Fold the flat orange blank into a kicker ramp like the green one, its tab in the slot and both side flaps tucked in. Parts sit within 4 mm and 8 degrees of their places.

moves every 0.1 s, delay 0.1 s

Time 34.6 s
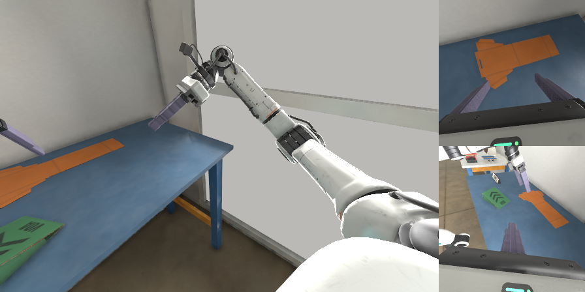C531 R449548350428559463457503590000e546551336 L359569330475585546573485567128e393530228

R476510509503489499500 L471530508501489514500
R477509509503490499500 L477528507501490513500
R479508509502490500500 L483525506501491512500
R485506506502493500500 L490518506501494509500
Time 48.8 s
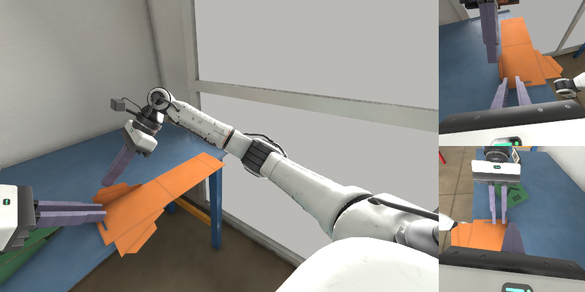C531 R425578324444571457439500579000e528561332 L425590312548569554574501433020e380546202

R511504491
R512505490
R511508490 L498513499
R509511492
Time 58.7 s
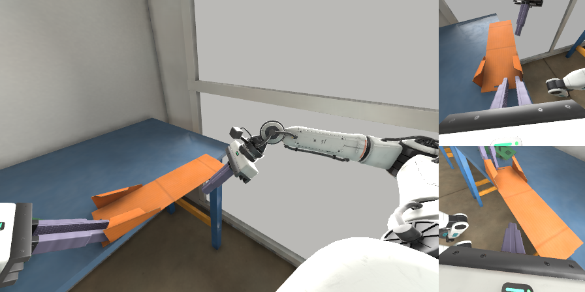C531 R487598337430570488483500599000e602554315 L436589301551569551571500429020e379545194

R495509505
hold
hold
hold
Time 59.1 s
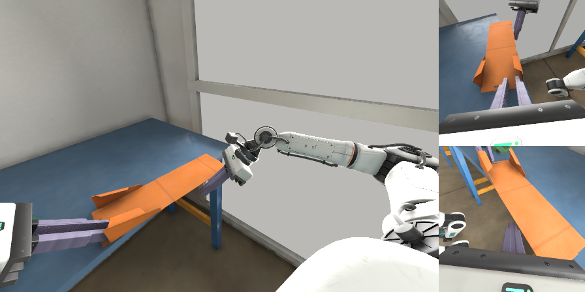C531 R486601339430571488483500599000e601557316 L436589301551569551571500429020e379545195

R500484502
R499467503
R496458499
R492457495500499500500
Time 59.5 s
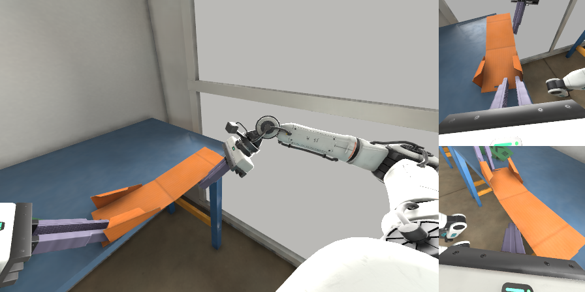C531 R485589339431571488483500599000e600556318 L436589301551569551571500429020e379545195

R487462490500497500500
R484469486500494500500
R480475483500491500500
R477480480499490500500
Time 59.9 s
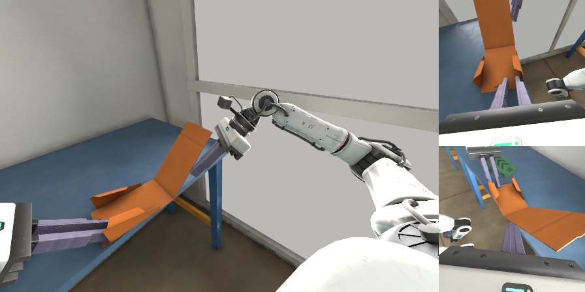C531 R479574333432571482475500597000e589560325 L436589301551569551571500429020e379545195

R475487478499489501500
R474492478500488501500
R473499478500489500500
R472505478500489500500
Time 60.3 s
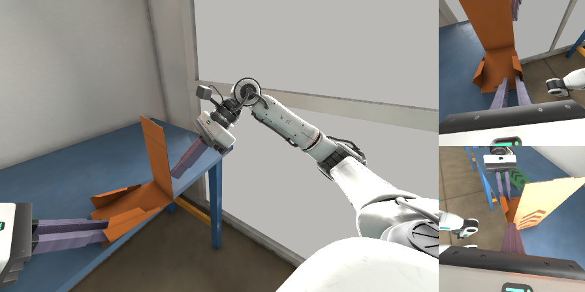C531 R468570323436571471458500591000e573563331 L436589301551569551571500429020e379545195

R471511480500489500500
R472517486500489499500
R475520503503490496500
R480522520506491492500
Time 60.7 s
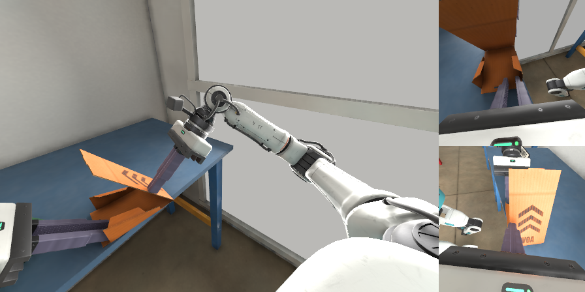C531 R456576318444573462443500582000e557566333 L436589301551569551571500429020e379545195

R488524525508492489500
R495524524510494488500
R501521523510497488500
R506518521509500489500
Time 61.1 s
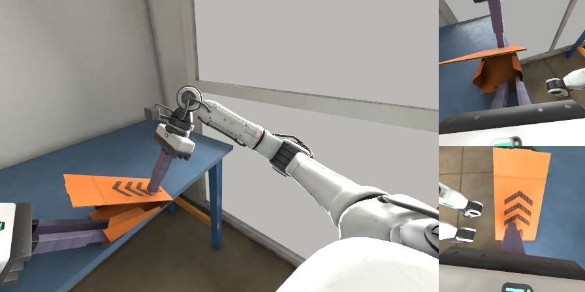C531 R453586328462586467435500576000e544561335 L436589301551569551571500429020e379545195

R508514516507501492500
R508510511505500494500
R506510506503500497500
R502511503
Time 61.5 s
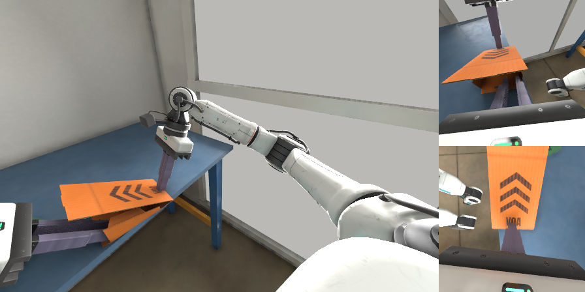C531 R456590333469592474436500577000e544559335 L436589301551569551571500429020e379545195

R500510501
hold
hold
R500508501500497498500 L499504498
R501508501500494498500 L496495496497500502480
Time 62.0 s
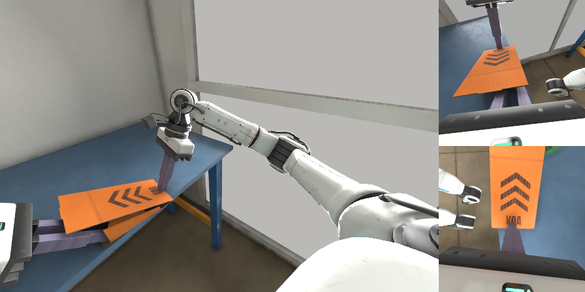C531 R456591333469592474435500576000e543560335 L436589301551569551571500429020e379545195

R501508501501496499500 L490491491498497501500
L480490486500494501500
L471487482
L468480482500499500500
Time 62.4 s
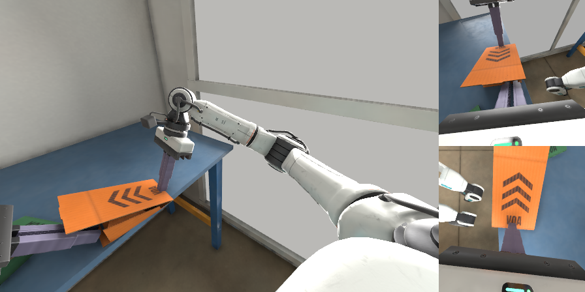C531 R456590333471592473431500573000e543559335 L430586295547571553574500433000e378543186

L472471491
L480465501e500486499
L493463507e501481510
L504465509e501485513
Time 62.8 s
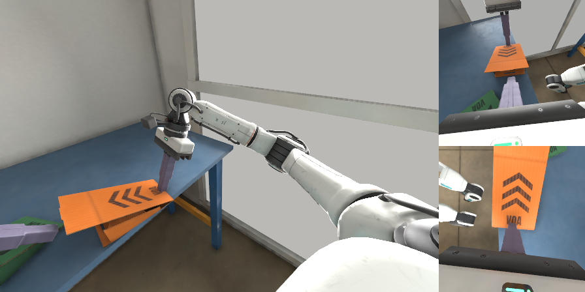C531 R456591333471592473431499573000e543560335 L419573292547570553575500433000e379538184

L513478515e502489520
L517493520e502492522
L512512514e501501514
L503523506e499510501
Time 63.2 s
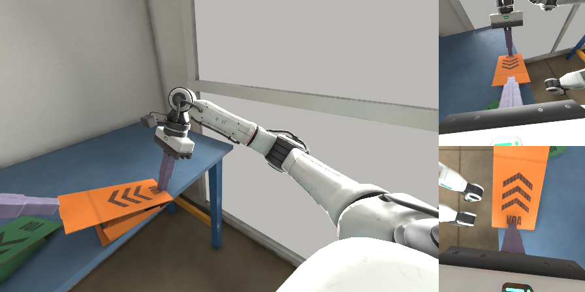C531 R456590333471592473431499573000e543559335 L425564299547571552574500433000e379534192

L498528499
L497528497
L496528496
L496527496
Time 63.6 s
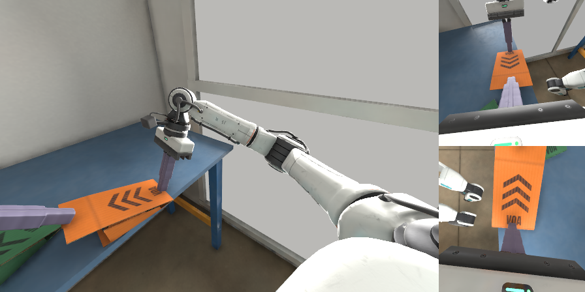C531 R456590333471592473431499573000e543559335 L424576298547570553574500433000e379540189

L497526498
L498523500
L502515503
L505508506
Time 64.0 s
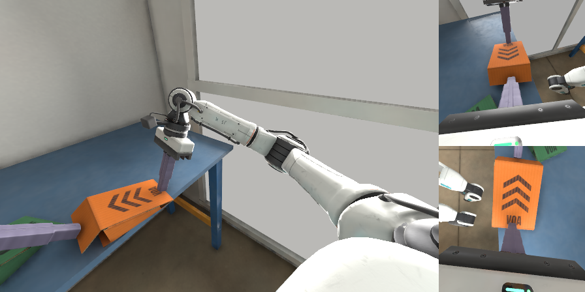C531 R456590333471592473431499573000e543559335 L423586297547570553574500433000e379544188

L506503508
L505500507
L505498506
L504497506
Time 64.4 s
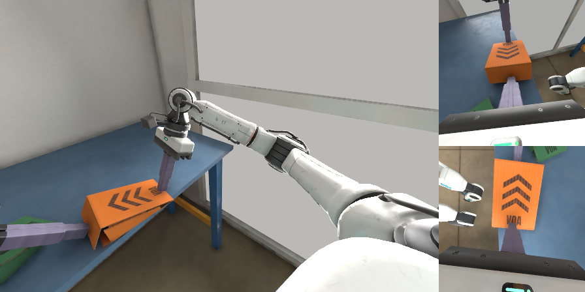C531 R456590333471592473431499573000e543559335 L426587300547571553574500433000e379544191

L504496506
L503498505
L502503503
R500509500501500498500 L501507501
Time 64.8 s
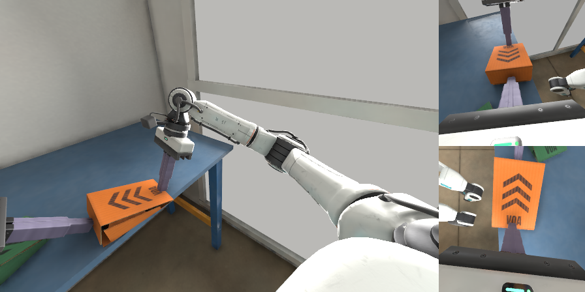C531 R456590333471592473431499573000e543559335 L427585302547571553574500433000e379543193

R500511500505500493500 L501507501
R500513500509500489500e486491500 L500505501
R500514500507501492500e491491501
R500514500502501496500e498499500 L500502501e501497500
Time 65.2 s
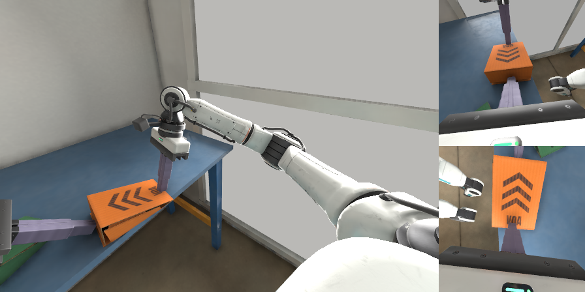C531 R456591333479596482431499573000e539555335 L427588302547571553574500433000e379544193

Re499505499 L501501503
L502501505
L504502506
R500514500 L504501505
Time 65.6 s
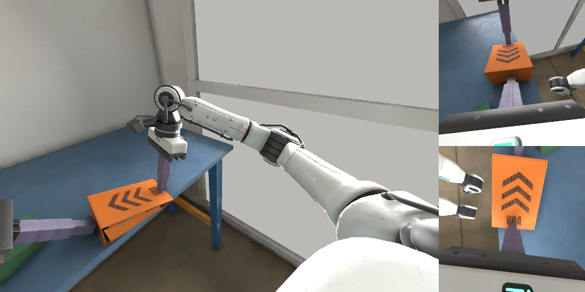C531 R456590333480596482431499573000e538555335 L428588302547571553574500433000e379543194

L502501504
hold
hold
hold
R498500501497502502500 L496498499500502500500
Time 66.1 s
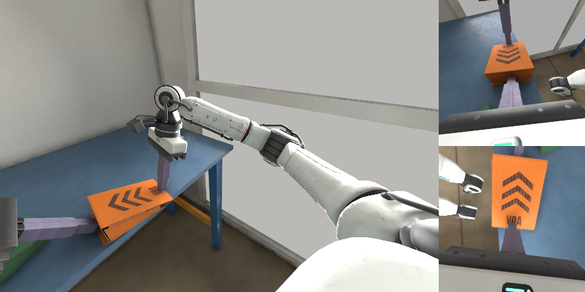C531 R456590333480596482431499573000e539555335 L428588303547571553575500433000e379543195

R493487502494503505500 L492495494
R482480502493502508500 L497495487
R473480499493500509500 L508494480500498499500
R469485499492499509500 L513495480500496499500
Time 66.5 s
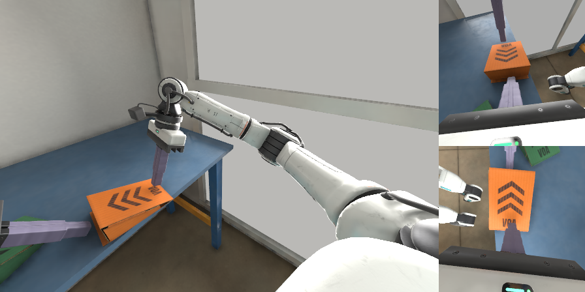C531 R450584333470591472433500574000e536554335 L428585297547571552574500433000e379542189

R469487499492499509500 L515496481500496500500
R469489499492499509500 L517497483500496500500
R469492498492499509500 L518498486500496500500
R468496497493499509500 L519498491500497500500
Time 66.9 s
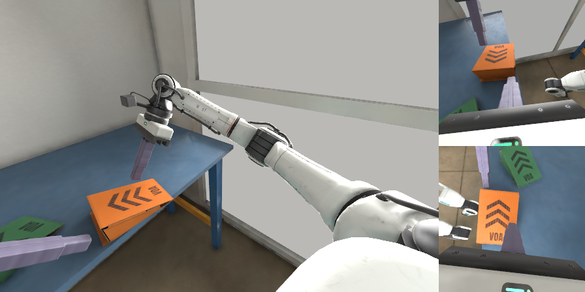C531 R436579333459582460431501573000e527553332 L435584290544571556579500438000e379541182

R469500495493499509500 L521498495500497500500
R470505493494499508500 L522499500500497500500
R472509491495499506500 L522499504500498500500e500493514
R475513488497500504500 L520500510e501491520
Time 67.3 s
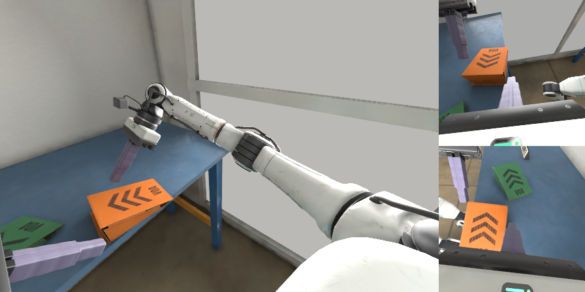C531 R422581329451573452430500571000e518555329 L445583289541571558581500442000e379538186

R481515486498500503500 L516500515e502495524
R493510487 L505500515
R504503490 L494500512
R508500492 L491500508
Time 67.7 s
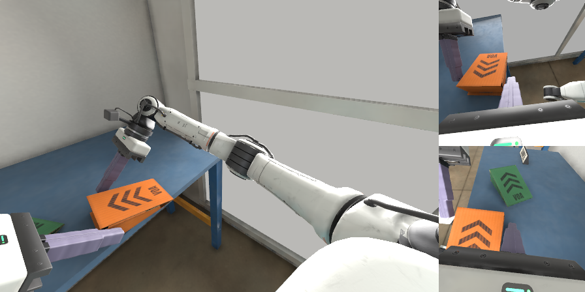C531 R419585324450571450430500571000e518559328 L447583295541571557581500442000e379537193

R506500495 L492500507500499500500
R501500500 L492500507
R495500505 L492501508
R492500506 L491501509500500500500
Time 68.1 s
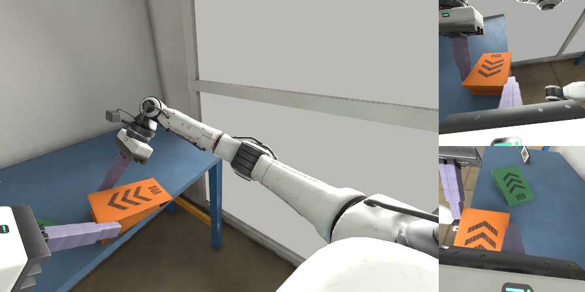C531 R419584324449571451430500571000e519559328 L444583298541571558581500442000e379538194

R491501507 L492500507
R489501510 L501500498
R488500511 L510499490
R492499507 L509499492
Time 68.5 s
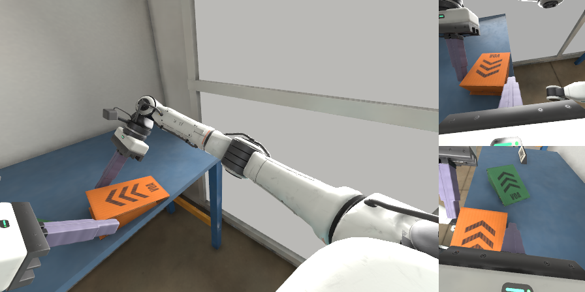C531 R414585328450570450430500571000e512555325 L444583298541571557581500442000e379538194

R497500503 L503499497
hold
hold
L496498495
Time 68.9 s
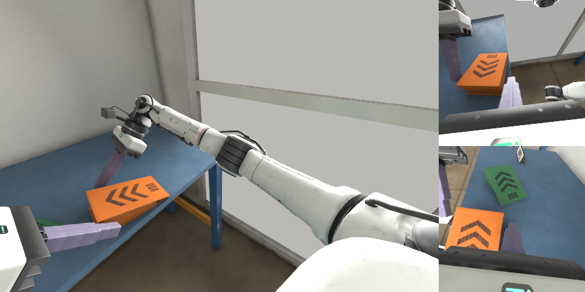C531 R414585329450571450430500571000e511554325 L445583297541571558582500442000e379538193

R500498500 L491496490500500500540
R500486500 L490491486500501500540
R503473502500500500540 L491486484499501500540
R515474510501501499540 L491485482499501501540
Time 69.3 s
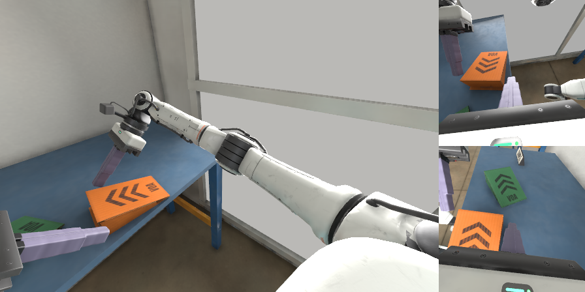C531 R414578329449571450430500571000e510551325 L441579291541571557581500442000e379537186

R529481520502503498540 L492485482499501501540
R535485525502503497540 L492485483499501501540
R536485525502502497540 L491484484499501501540
R535485524502502498540 L491485483498502500525
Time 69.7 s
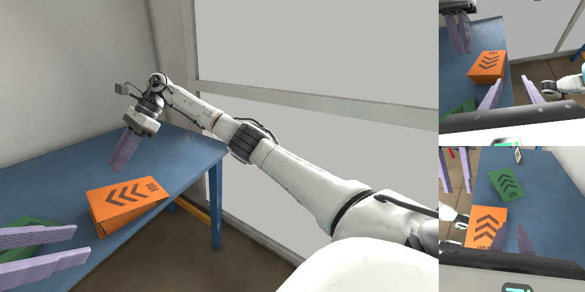C531 R428571339450574455433500574046e520547331 L437572283541572556580501441075e379535178

R535485525502503498534 L492485483e502495484
R536484525502503497500 L492485483499501501500e502495483
R536484524502502497500 L491485482499501501500e503495484
R535485524502502497500 L491485483499502501500
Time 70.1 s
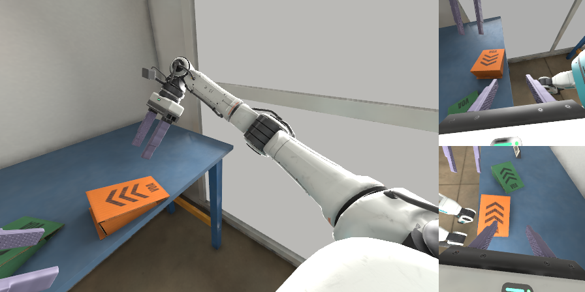C531 R444564350451577459436500577080e530543334 L433565276541574554579500439080e380533171

R532486523501502498500 L492486484
R520492514501501499500 L495492490
L498498497499500500500
hold
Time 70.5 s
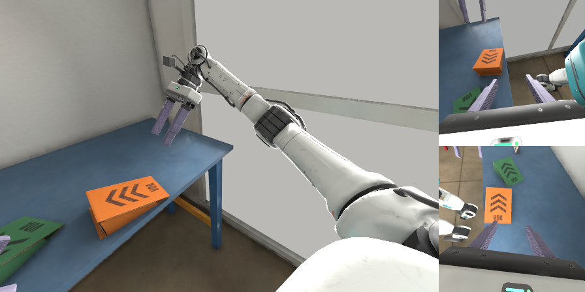C531 R453560356451579462438500578080e534540335 L431561271541574553578500438080e381533167

R499500500
hold
hold
hold
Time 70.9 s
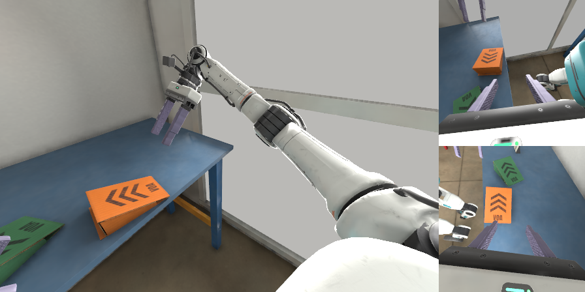C531 R453560356452579462437500578080e534540335 L431561271541574552578500438080e381533167

hold
hold
hold
hold
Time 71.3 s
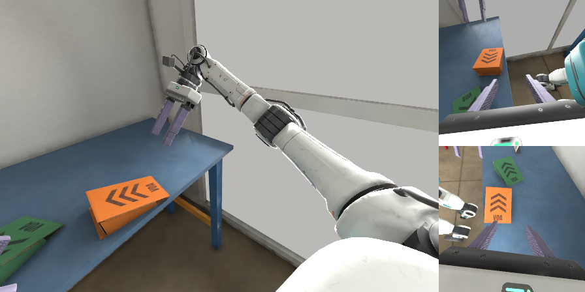C531 R453560356452579462437500578080e534540335 L431561271541574552578500438080e381533167

hold
hold
hold
hold
